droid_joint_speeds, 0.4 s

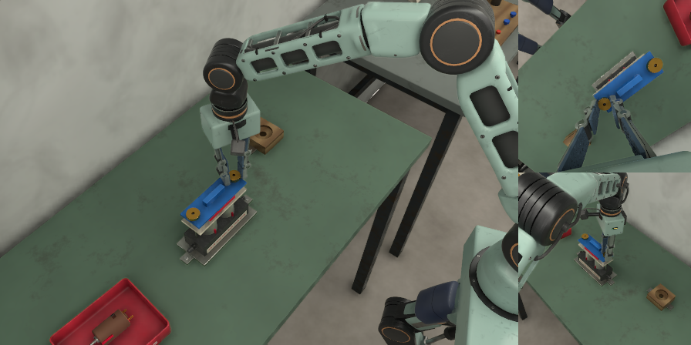R joints 27 38 28 84 -19 63 -129, 582 -78 1004, -1 0 -100, 71 70 0, 25. Torso joints 375. Base. Camera 333 531 1841, 19 -59 -79, -95 -31 1

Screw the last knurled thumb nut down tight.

[-0.32, -0.08, -0.48, 0.01, 0.32, -0.06, 1.96, 0.89, 0.000, 0.000, 0.000, 0.000]
